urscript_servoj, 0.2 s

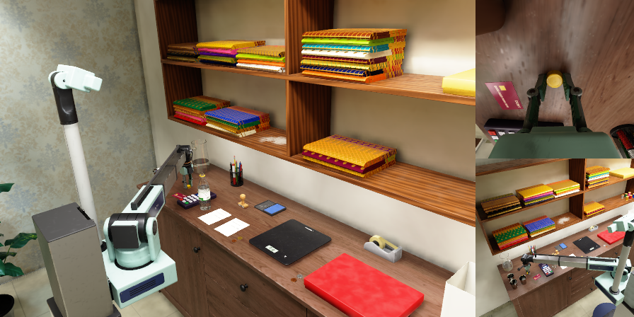R joints -48 88 250 250 0 -87 -52, 697 708 17, 0 0 -100, 99 16 0, 30. Torso joints 655. Base. Camera -395 -1287 1028, 56 75 -35, 79 -61 -6
servoj([-0.8299, 1.5290, 0.250, 0.250, 0.0026, -1.5260, -0.8997])
rq_move(175)
set_torso([0.655])
set_base([0.000, 0.000, 0.0000])

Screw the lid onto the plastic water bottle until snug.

rq_move(216)
